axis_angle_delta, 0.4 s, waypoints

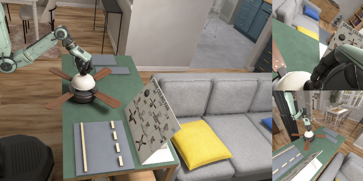R 501 -77 210, 0 0 -100, 86 -51 0, 17, tips 17 37 149, 31 72 149, 9 74 150, -13 51 68. Base. Camera 172 -1248 1014, 43 68 -60, 89 -42 16

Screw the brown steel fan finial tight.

position: 0.1 -0.1 0.0; rotation: 0.00 -0.01 -1.00 3.6; gripper: 0.1; thumb: 1.2 2.8 -1.0; index: -0.2 -1.1 -0.4; middle: -0.1 -1.3 -0.6; ring: 0.0 -0.1 0.0
base: 0.0 0.0 0.0
